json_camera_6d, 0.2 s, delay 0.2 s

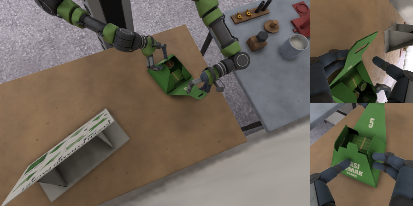R 43 -192 915, 61 56 55, -48 82 -30, 46, tips 0 -32 130, 12 31 130, -12 32 131. L 167 -42 855, -59 62 52, -71 -8 -70, 47, tips 0 33 130, 12 -31 131, -12 -32 131. Base. Camera 1655, 2 -29 -96
{"right": {"position": [0.043, -0.192, 0.915], "rotation": [0.623, 0.087, -0.778, -0.484, 0.824, -0.296], "gripper": 0.046, "thumb": [0.000, -0.032, 0.130], "index": [0.012, 0.031, 0.130], "middle": [-0.012, 0.032, 0.131]}, "left": {"position": [0.167, -0.042, 0.855], "rotation": [0.392, 0.782, -0.485, -0.706, -0.082, -0.703], "gripper": 0.047, "thumb": [0.000, 0.033, 0.130], "index": [0.012, -0.031, 0.131], "middle": [-0.012, -0.032, 0.131]}, "base": [0.000, 0.000, 0.000]}

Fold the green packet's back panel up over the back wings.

{"right": {"position": [0.044, -0.192, 0.915], "rotation": [0.623, 0.087, -0.778, -0.485, 0.823, -0.296], "gripper": 0.046, "thumb": [0.000, -0.032, 0.130], "index": [0.012, 0.031, 0.131], "middle": [-0.012, 0.032, 0.130]}, "left": {"position": [0.135, -0.075, 0.840], "rotation": [0.270, 0.957, -0.104, -0.686, 0.115, -0.719], "gripper": 0.047, "thumb": [0.000, 0.033, 0.130], "index": [0.012, -0.031, 0.131], "middle": [-0.012, -0.032, 0.131]}, "base": [0.000, 0.000, 0.000]}
